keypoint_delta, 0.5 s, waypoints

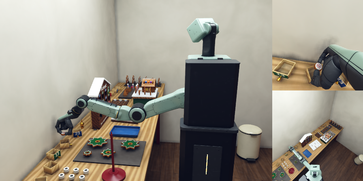R -475 674 1364, -12 97 -20, -86 0 50, 16, tips 22 32 128, 23 81 131, 8 53 81, -13 50 72. Base. Camera 1611, -1 28 96, 100 2 0

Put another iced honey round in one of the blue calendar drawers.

R497520501494499501502499496t500503499i501497499m500500501r500500500 B500500500
